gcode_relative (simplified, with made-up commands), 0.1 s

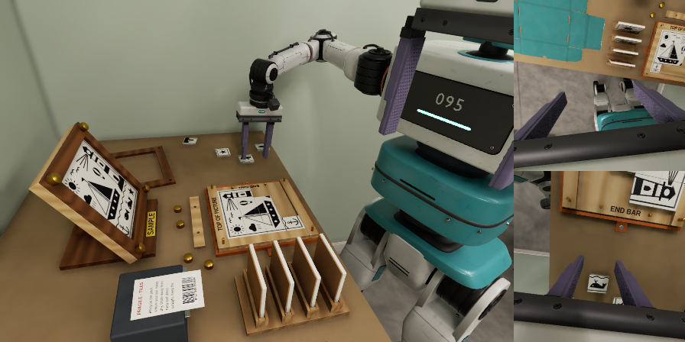R 259 -454 922, 6 -1 -100, 96 -29 6, 59. L 358 105 1237, 0 0 -100, 0 -100 0, 128. Base. Camera 708 259 1391, -46 -71 -53, -85 52 5

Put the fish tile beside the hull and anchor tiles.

T1 G91 G1 X-14.1 Y-17.1 Z-0.7
